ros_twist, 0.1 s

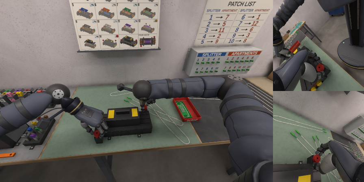R 508 -218 70, 0 0 -100, 75 -66 0, 29, tips 16 25 124, 24 69 125, 6 70 126, -10 41 58, -22 41 53. L 438 40 69, 0 0 -100, 51 86 0, 28, tips 17 -26 124, 24 -69 125, 6 -70 126, -10 -41 58, -22 -41 53. Base. Head -20 39. Camera 131 -30 514, 73 -27 -63, -35 -94 0

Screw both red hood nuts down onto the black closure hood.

right_twist: {linear: {x: 0.005, y: -0.002, z: -0.001}, angular: {x: 0.00, y: 0.00, z: 0.68}}
right_gripper: {position: 0.030}
right_thumb: {thumb_x: 0.000, thumb_y: 0.000, thumb_z: 0.000}
right_index: {index_x: 0.000, index_y: 0.000, index_z: 0.000}
right_middle: {middle_x: 0.000, middle_y: 0.000, middle_z: 0.000}
right_ring: {ring_x: 0.000, ring_y: 0.000, ring_z: 0.010}
right_little: {little_x: 0.000, little_y: 0.000, little_z: 0.010}
left_twist: {linear: {x: 0.005, y: 0.000, z: -0.002}, angular: {x: 0.00, y: 0.00, z: 0.70}}
left_gripper: {position: 0.030}
left_thumb: {thumb_x: 0.000, thumb_y: 0.000, thumb_z: 0.000}
left_index: {index_x: 0.000, index_y: 0.000, index_z: 0.000}
left_middle: {middle_x: 0.000, middle_y: -0.012, middle_z: -0.001}
left_ring: {ring_x: 0.001, ring_y: 0.000, ring_z: 0.010}
left_little: {little_x: -0.003, little_y: 0.010, little_z: 0.009}
cmd_vel: {linear: {x: 0.000, y: 0.000}, angular: {z: 0.00}}
head: {pan: 0.00, tilt: 0.00}
